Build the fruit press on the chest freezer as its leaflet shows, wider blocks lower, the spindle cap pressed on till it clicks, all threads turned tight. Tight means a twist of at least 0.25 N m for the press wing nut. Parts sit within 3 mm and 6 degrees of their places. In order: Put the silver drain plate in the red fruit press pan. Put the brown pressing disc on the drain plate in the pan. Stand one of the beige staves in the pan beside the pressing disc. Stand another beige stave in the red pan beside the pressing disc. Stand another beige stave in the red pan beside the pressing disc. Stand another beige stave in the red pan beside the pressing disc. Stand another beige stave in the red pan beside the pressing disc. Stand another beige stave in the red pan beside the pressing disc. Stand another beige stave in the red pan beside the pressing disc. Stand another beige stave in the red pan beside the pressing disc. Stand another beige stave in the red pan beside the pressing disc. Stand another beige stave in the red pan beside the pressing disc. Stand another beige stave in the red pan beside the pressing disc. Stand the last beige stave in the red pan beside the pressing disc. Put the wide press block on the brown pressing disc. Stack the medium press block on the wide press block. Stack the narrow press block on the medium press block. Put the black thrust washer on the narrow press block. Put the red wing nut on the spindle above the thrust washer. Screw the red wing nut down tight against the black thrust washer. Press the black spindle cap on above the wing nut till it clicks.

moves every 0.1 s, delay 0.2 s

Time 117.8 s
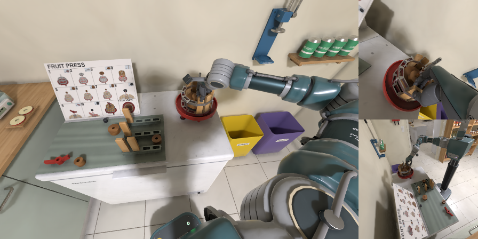C551 R523607371498600502490498599007t515536624i523557626m506558625r490540561l480538554e600555304

Rt501513496i499493498m500494498l499500500
R499500499t500505499i500498499m500498499l499500500
Rt500499500i500501500m500501500l501500500
Rt500499500l501500500
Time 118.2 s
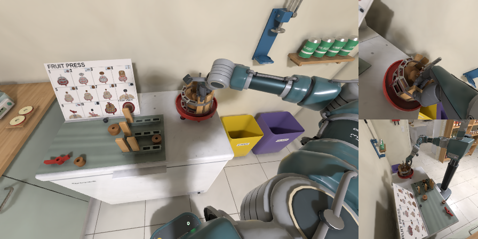C551 R523607370498600502490498599007t514535624i524557626m506558626r490540561l479538554e600555304

Rt500498500i500502500m500502500
Rt500498500i500503500m500502500
Rt500495500i500506500m500506500r500500501l500500501
Rt501493500i500509500m500508500r500500502l500501503
Ri500507500r500500503l500500503
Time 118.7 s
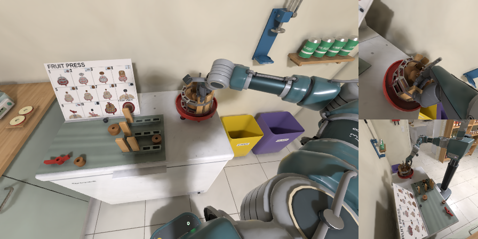C551 R523607371498600502490498599013t514532625i524561626m506561626r490540561l479538554e600555304

Rl500500503
Rr500500502
Rr500500502
Rl500501501
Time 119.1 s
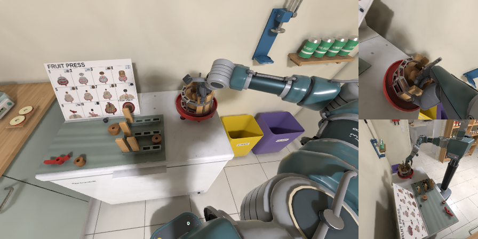C551 R523607371498600502490498599027t515526625i524569626m506568626r490540565l479538558e600555304

R500500499
Rl500501501
hold
R499497498
R499485498
R497473498
R488466498
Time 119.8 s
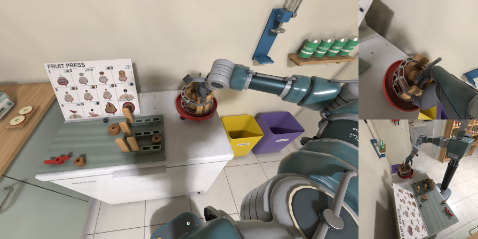C551 R523607370498600502490498599027t515526625i524569626m506568626r490540566l479539560e600555304

R474466497
R455472495
R439481494499500499500e457486539
R431489493
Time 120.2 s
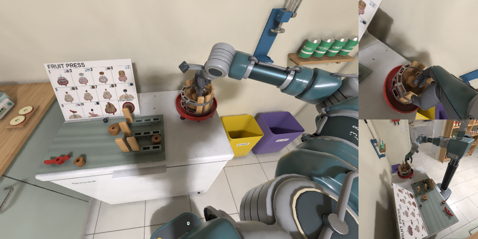C551 R516593370498600502490497599027t515526625i524569626m506568626r490540566l479539560e593552311

R430494493
R431500492
R431502492500499500500e438496527
R431506492e438496521
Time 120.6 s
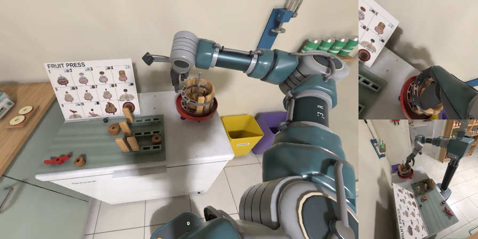C551 R488589367499600501490499599027t515526625i524569626m506568626r490540566l479539560e570548328

R431509492500499500500e435499516
R432515492e435505511
R434520493500500500500e436510506
R442529493e443514501
